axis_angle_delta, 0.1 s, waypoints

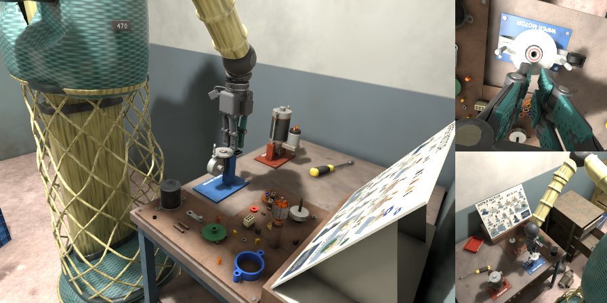R 534 126 160, 1 0 -100, 7 100 0, 12. Base. Camera 1003 -466 490, -57 69 -43, 75 66 6

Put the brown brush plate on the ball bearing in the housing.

position: 8.7 2.3 -4.0; rotation: 0.01 0.02 -1.00 20.4; gripper: 5.3
base: 0.0 0.0 0.0
